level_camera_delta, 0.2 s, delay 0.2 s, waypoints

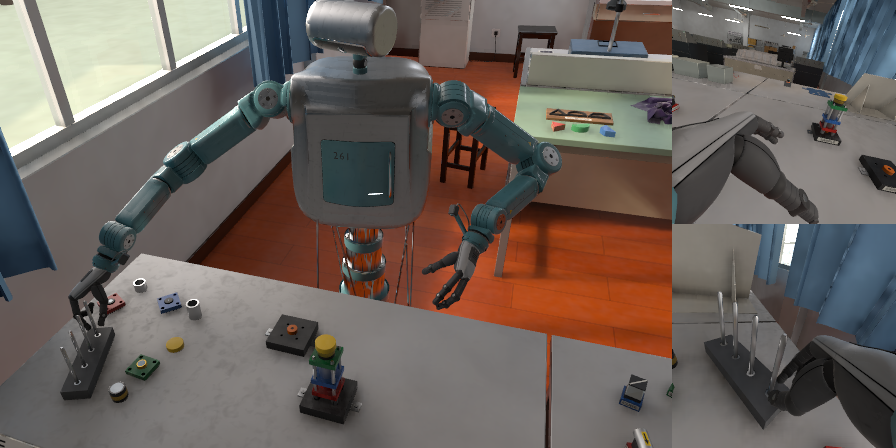R -635 914 972, 18 88 -44, -90 -4 -44, 5, tips 15 32 124, 16 62 125, 6 44 74. L 202 836 987, -78 62 -8, -10 0 99, 96, tips 15 12 123, 21 -106 124, 4 -106 125. Base. Camera 1770, -2 55 84, 100 4 0

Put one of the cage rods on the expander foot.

R503500493500500500501t500501500i500499500m501500499 L500501500500500501500 B500500500
